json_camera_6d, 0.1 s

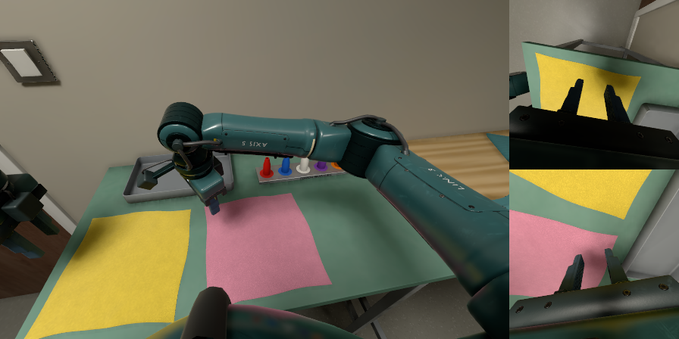R -104 75 469, 3 66 75, -65 -56 52, 36. L -396 132 383, 0 75 66, -11 -66 74, 36. Base. Head -10 41. Camera 449, 0 -75 -66
{"right": {"position": [-0.104, 0.075, 0.469], "rotation": [-0.762, 0.498, -0.413, -0.647, -0.559, 0.519], "gripper": 0.036}, "left": {"position": [-0.396, 0.132, 0.383], "rotation": [-0.994, 0.075, -0.083, -0.112, -0.658, 0.745], "gripper": 0.036}, "base": [0.000, 0.000, 0.000], "head": [-0.178, 0.721]}

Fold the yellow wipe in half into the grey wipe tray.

{"right": {"position": [-0.123, 0.092, 0.452], "rotation": [-0.850, 0.395, -0.348, -0.526, -0.605, 0.598], "gripper": 0.036}, "left": {"position": [-0.391, 0.141, 0.387], "rotation": [-0.995, 0.070, -0.076, -0.103, -0.658, 0.745], "gripper": 0.036}, "base": [0.000, 0.000, 0.000], "head": [-0.179, 0.721]}
